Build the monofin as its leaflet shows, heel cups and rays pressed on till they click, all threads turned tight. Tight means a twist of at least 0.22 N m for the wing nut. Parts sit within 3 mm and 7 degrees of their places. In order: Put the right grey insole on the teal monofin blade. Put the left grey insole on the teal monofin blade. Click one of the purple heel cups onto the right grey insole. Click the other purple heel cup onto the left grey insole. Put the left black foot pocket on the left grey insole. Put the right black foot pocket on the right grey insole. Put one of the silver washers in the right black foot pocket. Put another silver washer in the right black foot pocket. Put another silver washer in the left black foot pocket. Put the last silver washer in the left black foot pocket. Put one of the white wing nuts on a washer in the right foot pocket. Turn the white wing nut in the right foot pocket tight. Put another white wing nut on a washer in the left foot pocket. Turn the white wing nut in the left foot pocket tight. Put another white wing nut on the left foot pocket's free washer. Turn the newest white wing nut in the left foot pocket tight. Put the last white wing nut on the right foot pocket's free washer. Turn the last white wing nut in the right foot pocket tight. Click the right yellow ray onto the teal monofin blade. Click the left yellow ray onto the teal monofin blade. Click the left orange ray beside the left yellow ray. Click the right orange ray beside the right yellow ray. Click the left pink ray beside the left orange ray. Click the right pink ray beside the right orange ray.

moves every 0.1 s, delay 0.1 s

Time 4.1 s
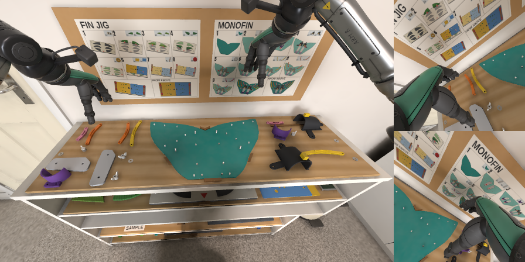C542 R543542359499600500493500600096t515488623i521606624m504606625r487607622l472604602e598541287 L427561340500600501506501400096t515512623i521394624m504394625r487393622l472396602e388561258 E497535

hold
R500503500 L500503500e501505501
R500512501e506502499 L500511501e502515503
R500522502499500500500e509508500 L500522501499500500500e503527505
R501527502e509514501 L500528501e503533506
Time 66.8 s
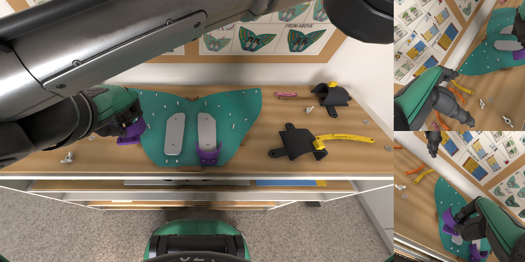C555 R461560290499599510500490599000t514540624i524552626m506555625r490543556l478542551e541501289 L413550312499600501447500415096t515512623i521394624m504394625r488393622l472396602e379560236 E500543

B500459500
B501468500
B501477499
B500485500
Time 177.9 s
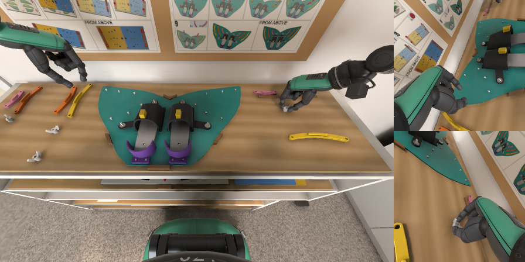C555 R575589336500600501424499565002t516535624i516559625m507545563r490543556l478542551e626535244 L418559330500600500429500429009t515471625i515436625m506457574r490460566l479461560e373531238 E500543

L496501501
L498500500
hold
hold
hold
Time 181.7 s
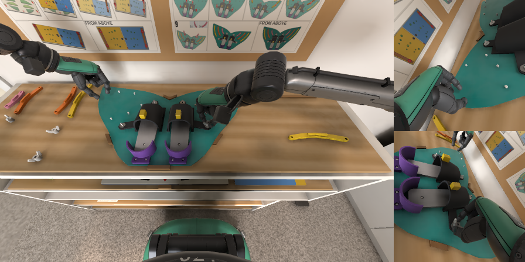C555 R507586316499600500425499566002t515535624i516559625m507545563r490543556l478542551e608538274 L417583346500600500429500429009t515471625i515436625m506457574r490460566l479461560e377539250 E500543

R500499500
hold
hold
R500500499 L500500500
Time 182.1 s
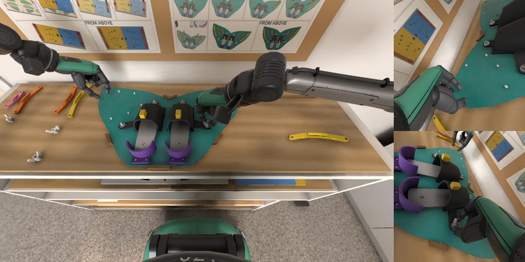C555 R507585316499600500425499566002t516535624i516559625m507545563r490543556l478542551e608538274 L417583346500600500429500429009t515471625i515436625m506457574r490460566l479461560e377539250 E500543

hold
hold
R500500500500501500500t501506498i501494498 L501506500
R500500500500502500500t500501500i500499500 L502511500
R500499499500503500500t500499500i500501500 L501513500500500501500
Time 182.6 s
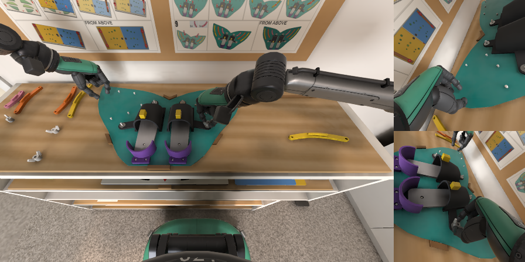C555 R507585316498600500426499567002t515535624i516559625m507545563r490543556l478542551e608538274 L417584346500600500429500429009t515471625i515436625m506457574r490460566l479461560e378540250 E500543

R500498499t500498500i500502500 L500510500
R500493500500500499500i500502500 L500507500
R500488500500496499500t501497500i500502500 L500505499
R500487500500490500500t500492500i499508500m500500502r500499502l500499501 L500504499
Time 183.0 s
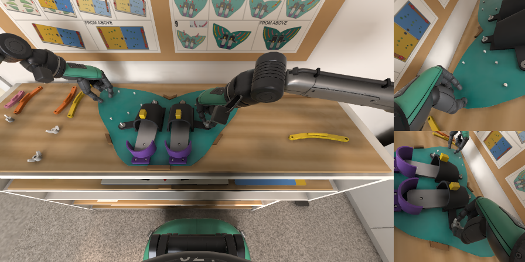C555 R507584316499600500427499568006t515533624i516562625m507545563r490543556l478542551e607537274 L418588346499600501429500429009t515471625i515436625m506457574r490460566l479461560e378540250 E500543

R501491499500485501500t500491500i499508500m500498507r500498506l501498505 L500504499
R504495495500483500500m500499504r500499505l500498504 L500505500
R508498490500482500500t500496500i500503500m499499508r500499503l501498506
R512501485500482500500m499500506r501498504
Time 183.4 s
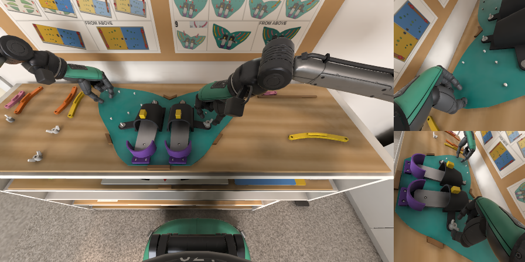C555 R508581315499600500414499552018t515524624i515570625m507544568r490541561l478540555e610536272 L418588347499600501429500429009t515471625i515436625m506457574r490460566l479461560e378541250 E500543

R514504484499483500500m500500502l501499504 L499505499
R509509489499489500500m500500502r500499503
R501512497m500500502r500500502
R493509504m500500502
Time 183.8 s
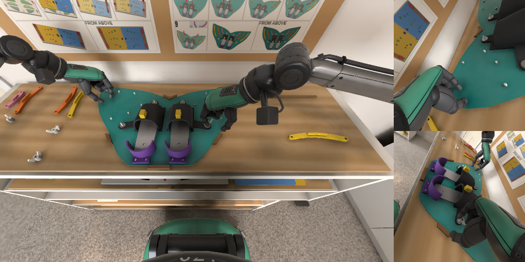C555 R512583309499600500406499534019t515523624i515571625m506543572r490539564l479539559e613538268 L417588347499600501429500429009t515471625i515436625m506457574r490460566l479461560e377541250 E500543

R489504508m500500501r500501501e491499511
R490500511
R494499514 Lt500500499
R500499515
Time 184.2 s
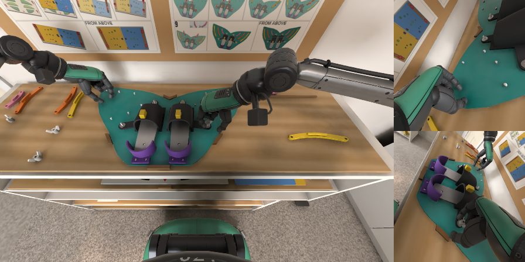C555 R509585313499600500406499534018t515523624i516569625m506543574r490540566l479539559e609538272 L418588347499600501429500429009t515471625i515436625m506457574r490460566l479461560e378541250 E500543

R504499514i499503500
R509499512
R512499509 Lt500500501
R515500504
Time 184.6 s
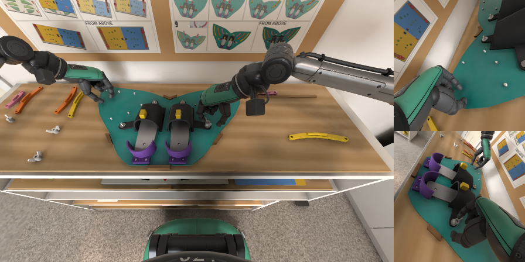C555 R511584317499600500406499534020t515523624i516573625m506543574r490540566l479539559e610538272 L418588347500600501429501429009t515471624i515436625m506457574r490460566l479461560e378541250 E500543

R515501498i499498500
R513502493 Lt500496499i500504499m500500499
R510502489i500494500 Lt501491498i502510498m500500497r500499498l500500498
R505502486i500492499 Lr500500497l501500497
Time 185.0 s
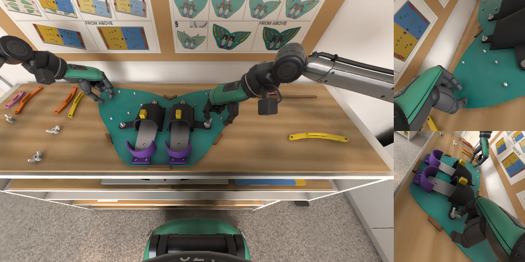C555 R516584316499600500406499534022t515523624i514578626m506543574r490540566l479539559e613538267 L418588346500600501429501429008t515470624i515437625m506457574r490460566l479461559e378541250 E500543

R499502484i501490499 Lt501495499i501505499m500500497
R493502484i502491499 Lt500501500i499499500m500500497r500500497l501500497
R488502485i501493499 Lt500503501i499496501m500500497r500500497
R485501491 Lt500504501i499495501m500500497r500499498l500499498
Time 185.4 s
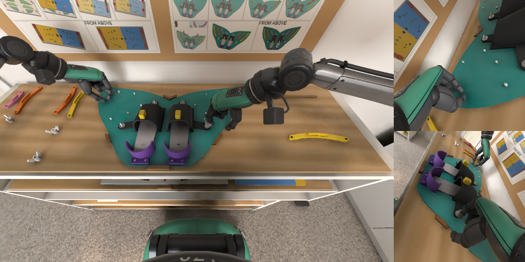C555 R515585312499600501406499535019t515523624i514570625m506543574r490540566l479539559e614538266 L418589346499600501429500429000t516463622i516444623m506457570r490460562l479461556e378541250 E500543

R484501497i501498500 Lt500505501m500499499
R486500505i500502501 Li499495501m500500501r500499501l500499501
R488500509i500505501e490498512 Ll500500502
R493500513i499507501 Lt499504501i499496501m500500502r500500502
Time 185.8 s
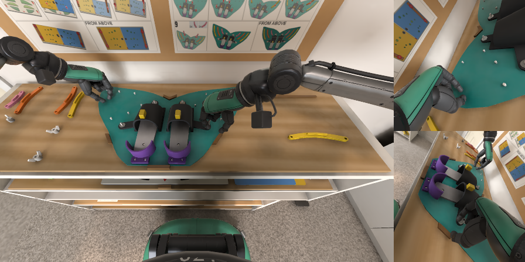C555 R510585311499600500406499534015t515523624i516563624m506543574r490540566l479539559e610538271 L418589346499600501429500429001t515465623i516442624m506456569r490459561l479460555e378541250 E500543

R498499515i499509501 Li499496501m500500502
R504499514i499509502 Lr500500502l500501501
R509500513i499508501
Ri499506501 Li499496501m500500501l500500501
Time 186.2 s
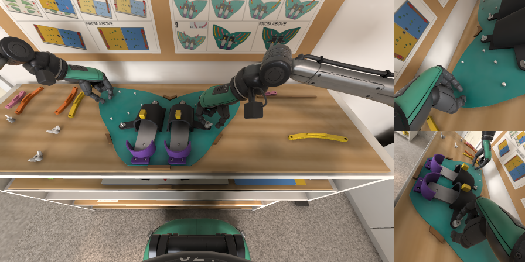C555 R509585316499600500406499534019t515523624i516571626m506543574r490540566l479539559e609538273 L418589346499600501429500429002t515466623i516441624m507457571r490459563l479461557e378541250 E500543

R504500505i498502500 Lt500503501
hold
Ri499497500 Lm500500501
R501500500i500496499
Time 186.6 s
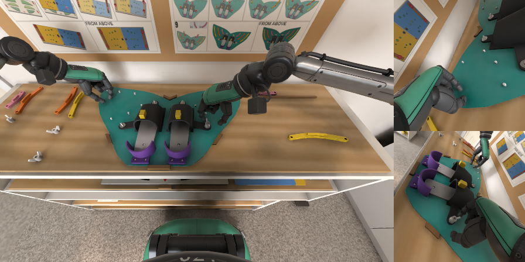C555 R511585318499600500406499534022t515523624i514576626m506543574r490540566l479539559e609538272 L418589346499600501429500429003t516467623i516440624m507457572r490459564l478460558e378541250 E500543

R506500500i500495499
R511500500500501499500i500494499
R513500497i501492499
R512501493i501491499
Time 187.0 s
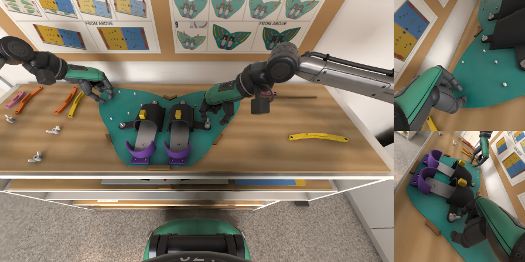C555 R513585318500600500406500535022t515523624i514576626m506543574r490540566l479539559e611538270 L418589346499600501429500429004t516467623i516439624m507457572r490459564l478460558e378541250 E500543

R509501489i501491499
R505501486i501491499
R500501486i502491499
R494501486
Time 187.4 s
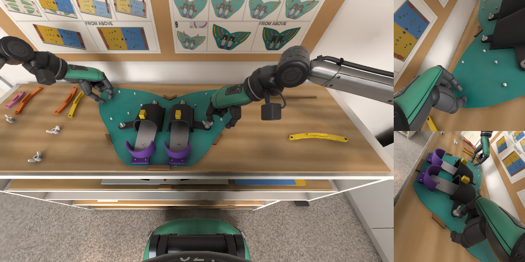C555 R517585313500600500406500535019t515523624i514571625m506543574r490540566l479539559e614538266 L418589346499600501429500429004t516467623i516439624m507457572r490459564l478460558e378541250 E500543

R488501489
R485501493
R484500499i500503501
R485500504i499506501
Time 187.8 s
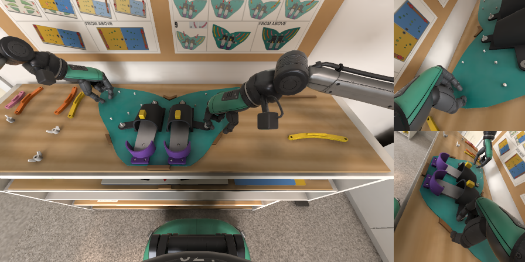C555 R513585310500600500406500535015t515523624i516562624m506543574r490540566l479539559e612538269 L418589347499600501429500429004t516467623i516439624m507457572r490459564l478460558e378541250 E500543

R488499510i499508501e491498512
R493499513i499509501e492497510
R498499515i499509501
R503499515i499508501
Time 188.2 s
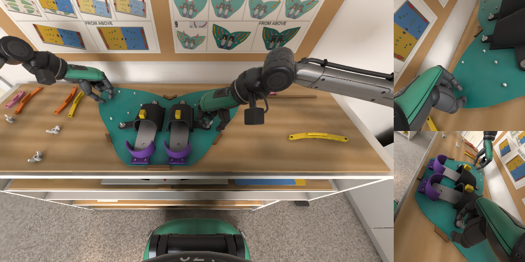C555 R509585313500600500406500535017t515523624i516567625m506543574r490540566l479539559e609538273 L418588346499600501429500429004t516467623i516439624m507457572r490459564l478460558e378541250 E500543

R508500513i498507501 Li500499501
R512500510
R514500505
R515501500i499498500
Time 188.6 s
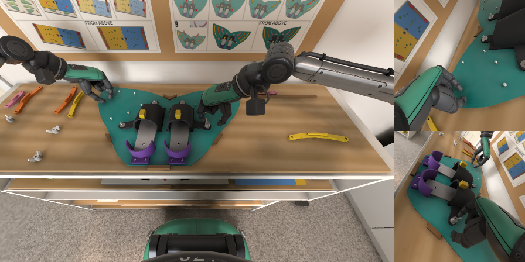C555 R512584317500600500406500535022t515523624i515576626m506543574r490540566l479539559e610538271 L418588346500600501429501429005t515468624i516439625m507457572r490459564l478460558e378541250 E500543

R513501495i499496500
R511502491i500494499
R506502487i501492499 Li499498500
R501502485i501490499
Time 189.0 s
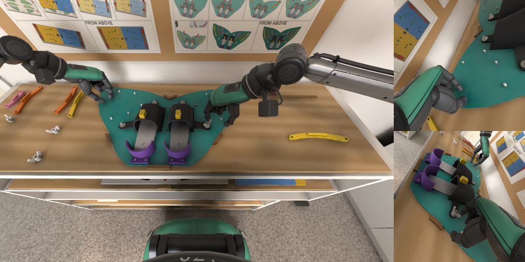C555 R516585315499600500406499535023t515523624i513578626m506543574r490540566l479539559e614538267 L418588346500600501429501429005t516468624i516439625m507457572r490459564l478460558e378541250 E500543

R495501484i502490499
R489502484i502491499
R486501490
R484501496i501497500
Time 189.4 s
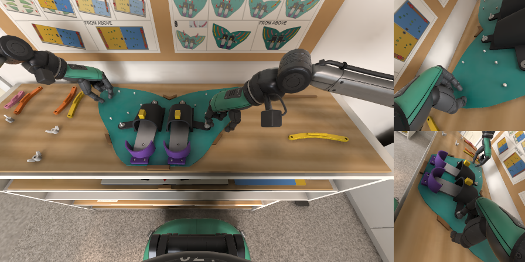C555 R514585310500600500407500535017t515523624i515566624m506543574r490540566l479539559e613538267 L418588346499600501429500429005t515468624i515438624m507457573r490459564l478460558e378541250 E500543

R485500503i500502500
R487500509i500505501
R492499513i499507501e492498510
R497499515i499509502e494497507
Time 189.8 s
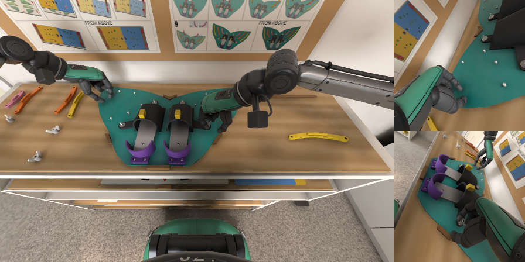C555 R509585312500600500406500535015t515523624i516563624m506543574r490540566l479539559e609538272 L418588347499600501429500429005t515468624i515438625m507457573r490459564l478460558e378541250 E500543

R503499515i498509502
R508500513i498508501
R512500510i498506501 Lt500501500m500500499
R514501506 Li500501500r500500499
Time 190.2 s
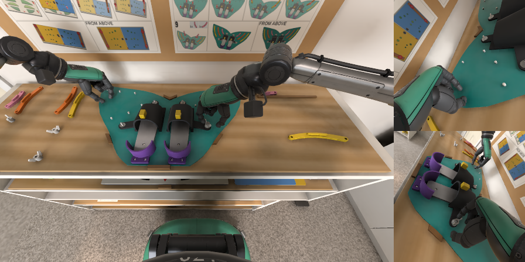C555 R510585317500600500406500534020t515523624i515573626m506543574r490540566l479539559e609538272 L418589347500600501429501429005t515468624i515438625m507457573r490459564l478460558e378541250 E500543

R515501501 Lm500500498
R514501496i500497499 Lt500498500i500502500l501500499
R511501491i500495499 Lt500497500i500503500m500500497r500500498l500500498
R507502487i500493499 Lr500500497
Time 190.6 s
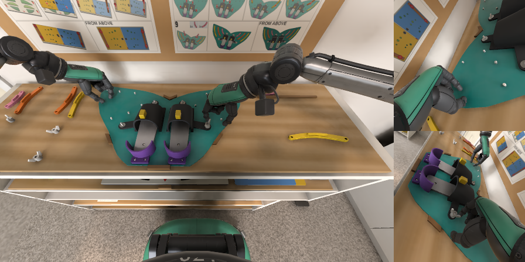C555 R515585316499600500406499535023t515523624i514578626m506543574r490540566l479539559e613538268 L418589346500600501429501429005t515468624i515438625m507456571r490459563l479460557e378541250 E500543

R501502485i501491499 L499504499t500499500i500501500m500500498l500499498
R496502484i502490499 Lt500501500r500500499
R489501485i502490499 Lt500502500i500499500r500500501l501500500
R486500489 Lt500503500i500498500m500500501
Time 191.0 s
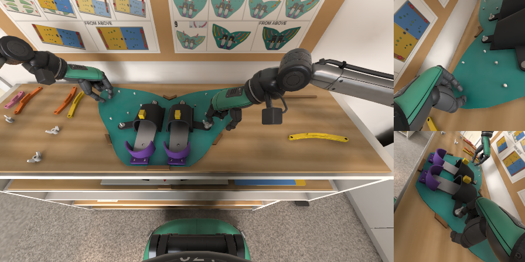C555 R516585311499600500407499536020t515523624i514572625m506543574r490540566l479539559e614538266 L418589346500600501429501429003t515466623i516440625m507456569r490459561l479460555e377541250 E500543

R484500495i501495499 Lm500500502r500500502l500501502
R484500501i501500500
R487500508i500504501 Li500499501m499500502r500500502
R491500511i500507501e492498510 Lt500498500i500502500r500500501
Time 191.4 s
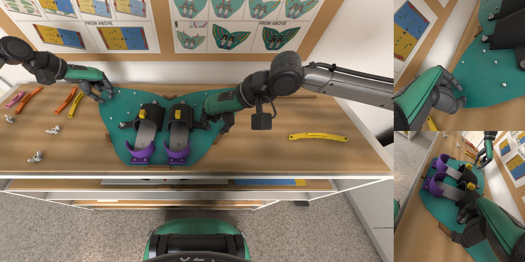C555 R510585310500600500406500535015t515523624i516562624m506543574r490540566l479539559e610539271 L418589347500600501429501429006t515468623i516438624m507456570r490459563l478461557e378541250 E500543

R496500509i499509502 Lt500496499i500504499m500500498r499500498l501499499
Ri498510502 Lt500503501i500497501m500500502r499500502l500500502
Ri498510502
Ri498509501 Li499495501m500500502r500500502l500501503
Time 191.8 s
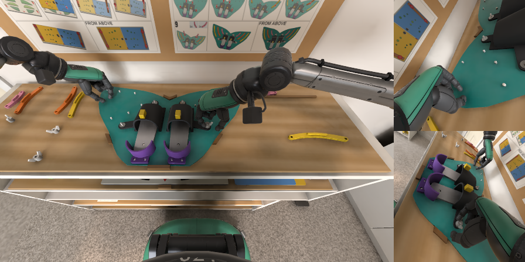C555 R508585313500600500406500535017t515523624i516566625m506543574r490540566l479539559e609538272 L418589347500600501429501429004t515467623i516439625m506457571r490459563l479460557e378541250 E500543

Ri498509501 Li499495501m500500502r500500502
R500500502500492500500 Lt500503501i499494501
R500500500500474500500i498508500
R500500501500459500500i498506500
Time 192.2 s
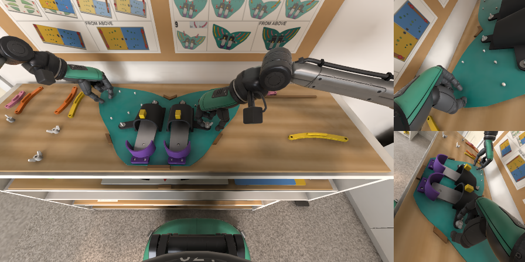C555 R509585313500600500404500527020t515523624i515573626m506543574r490540566l479539559e608539273 L417589346499600501429500429007t515469624i515437625m506457574r490459566l478461560e378541250 E500543

R499500504500453501500i500499500 Lt500504500i499495501
R498499508500452501500i501495500
R497499510499451501500e463505528
R495500508499460500500t500503500i501494499e465501525 Lt499502501
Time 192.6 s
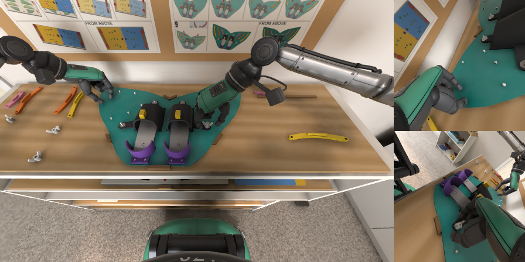C555 R508585315499600500407499463020t515523624i515574626m506543574r490540566l479539559e597542282 L418588346499600501429500429010t515472624i515436625m506457574r490459566l478461560e378541250 E500543

R495503503500478500500i500493500
R497505499
R499504499t500503500i500495500 Lt499500500
R499503500i500494500
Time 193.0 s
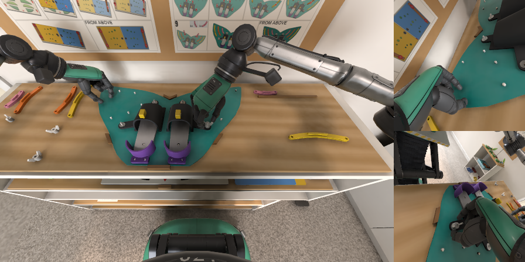C555 R507586316499600500421499439014t515526624i515567626m506543574r490540566l479539559e592542286 L418588346499600501429500429011t515472625i515435625m506457574r490459566l478461560e378540250 E500543

Rt499503501i500494500 Li499496501
Rt499503500i500494500
Rt500504500i501494500 Li499497501
Rt500505500i501494500 Lt500499500
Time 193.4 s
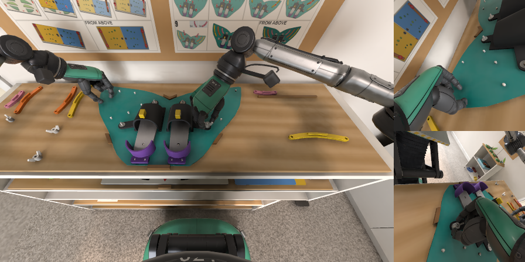C555 R507586315499600500421499439008t515529624i515560626m506543574r490540566l479539559e592543286 L418588346500600501429500429011t515472625i515435626m506457574r490459566l478461560e378540250 E500543

Ri501494500
Rt500502500i500496499 Lt500499500
Rt501508497i502490496m500500499r500500499l500501499
Rt502515495i503484493m500500497r500500497l501500497 Lt500499500
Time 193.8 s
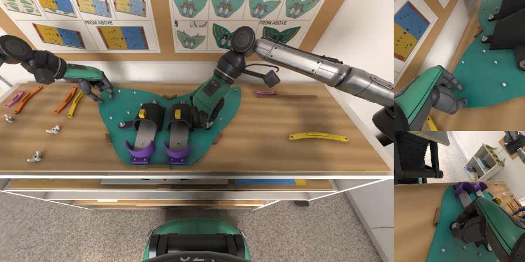C555 R507586315499600500421499439004t515531625i516557626m506543574r490540565l479539559e592542286 L418588346500600501429501429010t515471625i515435626m506457574r490459566l478461560e378540250 E500543

Rt502517494i503483493
R500500501500506500500t502517494i503483493m500500497r500500497l501501497
R500500501500520500500i502483493m500500497r500500497l501500497 Lt500499500
R500499501500531500500m500500497 Li499498500
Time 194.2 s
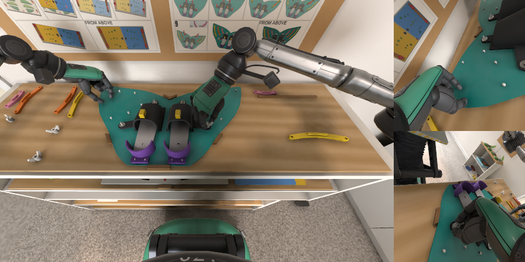C555 R507587315499600500414499448002t514533624i518556626m506543570r490540562l479540555e594543284 L418588346500600501429501429010t515471625i515435626m506457574r490459566l478461560e378540250 E500543

R500499500500536500500m500500497r500500497l500500498e525494483
R500499502500537500500
R500499502500537500500t506517495m500500497r500501497l500501498
R501499502500537500500 Lt500499499
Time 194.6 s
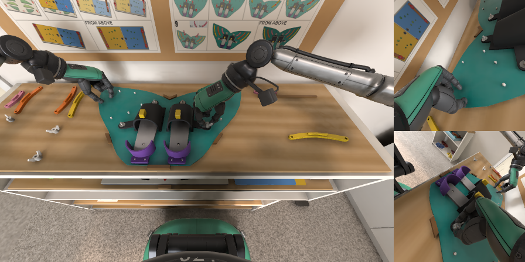C555 R506587315500600500400500496002t512532624i516556625m507544567r491540559l479540553e603540278 L418588346500600501429500429010t515471625i515435625m506457574r490459566l478461560e378540250 E500543

R501499502500537500500
R501499502500537500500t508517495m500501497r499501499l500501499 Li499499500
R501499501500537499500e507491495
R501500501500538499500 Lt500501501
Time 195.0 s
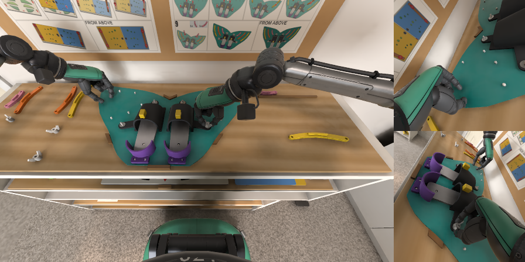C555 R506586316499600499411500545003t510533624i516557626m507545564r490541557l479541552e607538274 L418588346500600501429501429009t515470624i515436625m506457574r490459566l478461560e378540250 E500543

R501499500500538499500t510516495r500501499l500501499
R501499500501538499500
R502499500501537499500t513516495r500501499 Li499499501
R502499500500537499500 Lt500502500
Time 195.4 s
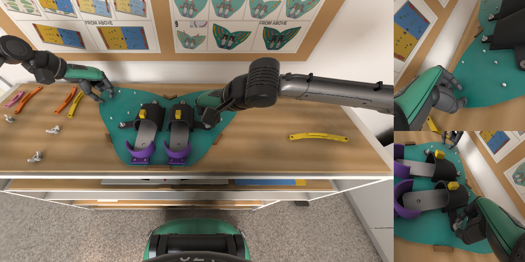C555 R506587316499600500444500583002t508533623i516557626m507545563r490542556l478542551e605538277 L418588346500600501429501429008t515469624i515435625m506457574r490459566l478461560e378540250 E500543

R502499499500536499500e480501517
R502499499500532499500t515516495r500501500 Lt500502500
R502499499500528498500 Lt500501500
R502499499499525498500t509515496 Lt500499500
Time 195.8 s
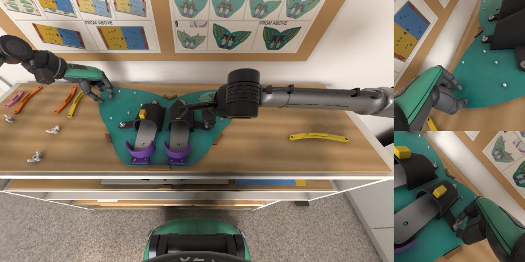C555 R506587316498600500485500599002t507534623i516557626m507545563r490543556l478542551e597540282 L418588346500600501429501429010t515471624i515436626m506457574r490459566l478461560e378540250 E500543

R502499498499523498500 Lt500499500
R502499498499523499500
R503499498499523498500e479500512 Li499497500
R503499498499519498500
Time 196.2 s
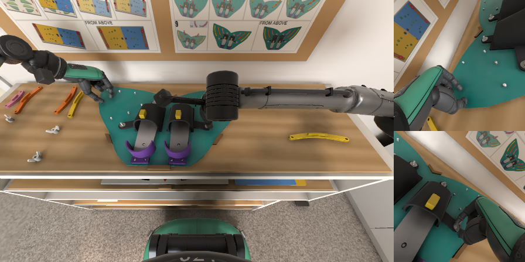C555 R506587316497600500515501599000t501535622i516556625m507545563r490543556l478542551e590541287 L418588346500600501429501429009t515471624i515436626m506457574r490459566l478461560e378540250 E500543

R503499497499512498500
hold
hold
R500499499500500500500 Lt499501500
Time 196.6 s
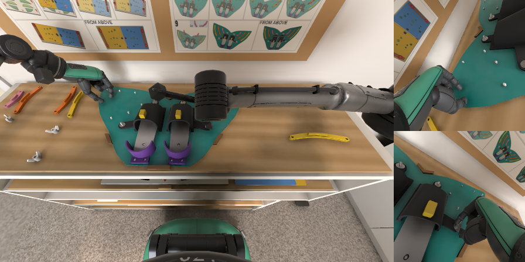C555 R506587316497600500523501597000t500536621i516555625m507545563r490543556l478542551e587541288 L418588346500600501429501429009t515470624i515435625m506457574r490459566l478461560e378540249 E500543

hold
R501499499
Lt500501500
R500500500500500500500 Lt500501500
hold
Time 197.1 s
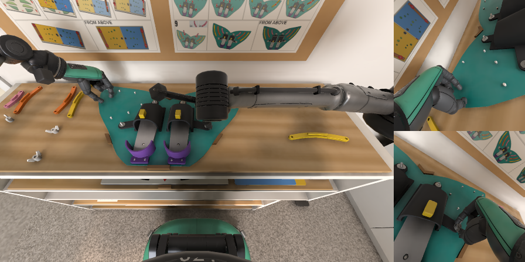C555 R506587316497600501522500598000t500536621i516555625m507545563r490543556l478542551e588541288 L418588346500600501429501429009t515470624i515435625m506457574r490459566l478461560e378540250 E500543

Lt500501501i500499501
hold
hold
R500500500500500500500
Lt500501500
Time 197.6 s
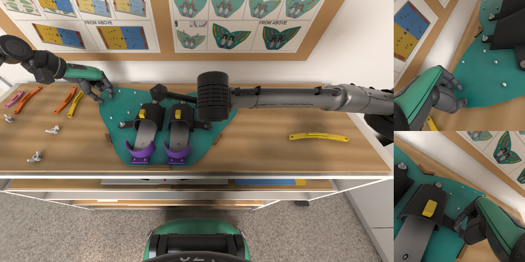C555 R506587317496600501521500598000t500535621i516554625m507545563r490543556l478542551e588541288 L418588346500600501429501429009t515470625i515435626m506457574r490459566l478461560e377540250 E500543

hold
Li500500499
R500499500498497497500t510508499i502490497
R501499498498482496500t501501500i500498500 Lt500501499
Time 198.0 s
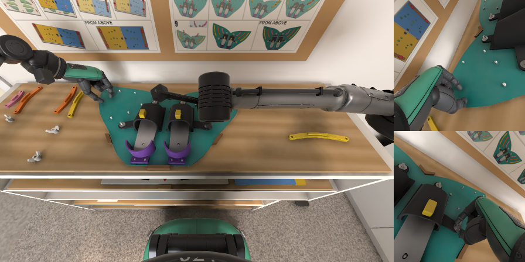C555 R506587317496600501520500598000t500535621i516554625m507545563r490543556l478542551e589541287 L418588346500600501429501429010t515471625i515435625m506457574r490459566l478461560e378540250 E500543

R503499497499467498500t500499500i500501500
R503499497500459500500t499498500i499501499e537493477 Lt500501500
R503499498500460500500t499497500i500500499
R501498499500465500500t499497500i500500499
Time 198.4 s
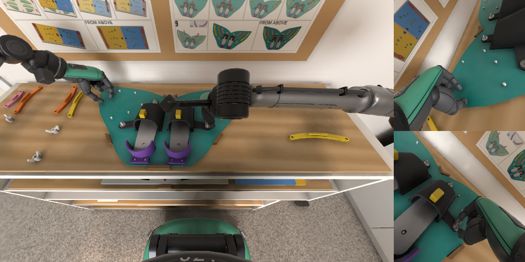C555 R506586316499600499475500597003t500534622i516559626m507545563r490543556l478542551e600539280 L418588346500600501429500429010t515471624i515436625m506457574r490459566l478461560e378540250 E500543

R500498500500473501500t504494501i499506499m500500502r500499502l500499502 Li499500501
R500498500500485501500t509495502i499506499m500500504r500497504l500499503
Rt511497502i499507499m500499504r500498507l501498506
R500500501t510499501i500503500m500499507r500500504l500499504
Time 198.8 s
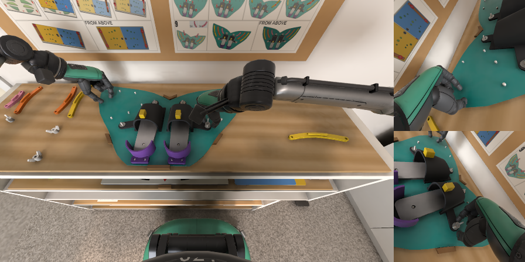C555 R506586315499600499446500584011t506528623i515565625m507544566r490541559l478541553e604538277 L418588347500600501429501429010t515471624i515436625m506457574r490459566l478461560e378540250 E500543

Rt506500501m500500505r500500503 Li499499500
R500496500t504500501i500499501r500500502l500500502 L500502499
R500485500m500500502 L500496499
R503479504t501500500i500499500m499500503r500500502 L498488496500502500500
